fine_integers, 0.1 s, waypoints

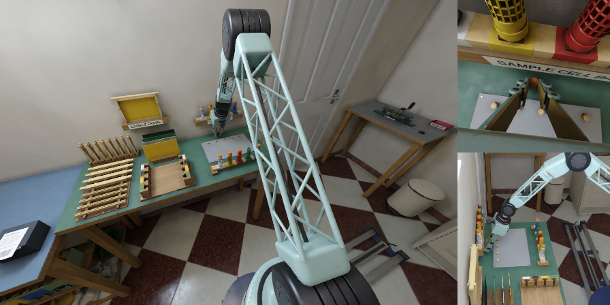R 1033 -113 32, 41 -1 -91, 0 -100 1, 24. Camera 59 179 710, 70 -28 -66, -37 -93 0
103340,-11279,3242,30638,81,6655,2392

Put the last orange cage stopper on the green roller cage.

94248,-13643,7383,30724,51,6479,1420
